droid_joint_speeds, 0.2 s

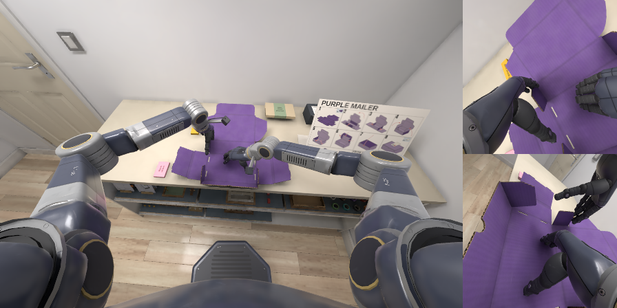R joints 34 67 -107 81 77 -32 -13, 494 -24 14, 2 3 -100, 47 88 4, 96, tips 15 -13 122, 21 107 124, 4 107 125, -13 108 121, -28 105 102. L joints 26 74 -90 73 60 -71 46, 567 103 91, -28 2 -96, -96 7 28, 96, tips 15 15 122, 21 -108 123, 4 -114 123, -12 -110 120, -28 -107 100. Torso joints 602. Base. Head 0 54. Camera 102 -2 654, 59 0 -81, 0 -100 0

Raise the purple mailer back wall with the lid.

[0.00, 0.00, 0.00, 0.00, 0.00, 0.00, 0.00, 0.06, 0.000, 0.000, 0.000, 0.000, 0.000, 0.000, 0.000, 0.000, 0.000, 0.000, 0.000, 0.000, 0.000, 0.000, 0.000, 0.18, 0.07, -0.07, 0.39, 0.00, -0.10, 0.21, 0.00, 0.000, 0.000, 0.000, 0.000, 0.000, 0.000, 0.000, 0.016, 0.001, 0.000, 0.000, 0.000, 0.000, 0.000, 0.000, 0.000, 0.000, 0.000, 0.00, 0.00, 0.00]
